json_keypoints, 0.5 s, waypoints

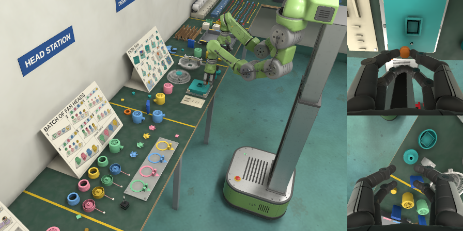R 470 -325 139, 0 0 -100, 81 58 0, 33, tips 19 -25 147, 18 25 147, -18 25 146, -18 -25 146. L 466 -39 83, 0 1 -100, 0 -100 -1, 15, tips 19 15 146, 18 -17 146, -18 -6 145, -18 4 145. Base. Camera 72 1605 1197, 27 -72 -64, -93 -38 3
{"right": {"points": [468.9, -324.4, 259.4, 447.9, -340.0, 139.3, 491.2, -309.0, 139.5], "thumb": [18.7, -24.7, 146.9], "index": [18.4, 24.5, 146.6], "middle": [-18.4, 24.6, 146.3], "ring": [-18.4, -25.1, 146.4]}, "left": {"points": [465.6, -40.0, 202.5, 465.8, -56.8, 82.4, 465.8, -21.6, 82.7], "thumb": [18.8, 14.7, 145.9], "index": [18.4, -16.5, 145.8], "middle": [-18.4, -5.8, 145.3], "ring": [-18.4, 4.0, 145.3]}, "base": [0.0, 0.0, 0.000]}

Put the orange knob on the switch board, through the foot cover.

{"right": {"points": [468.9, -324.5, 259.3, 447.7, -340.2, 139.2, 491.4, -309.0, 139.4], "thumb": [18.7, -24.9, 146.9], "index": [18.4, 25.2, 146.7], "middle": [-18.4, 25.3, 146.4], "ring": [-18.4, -25.5, 146.5]}, "left": {"points": [462.8, -54.6, 191.7, 463.1, -65.5, 71.8, 462.9, -44.9, 71.7], "thumb": [18.7, -6.9, 135.3], "index": [18.4, 15.0, 129.2], "middle": [-18.4, 23.2, 127.3], "ring": [-18.4, -24.3, 126.6]}, "base": [-0.1, -0.3, 0.000]}
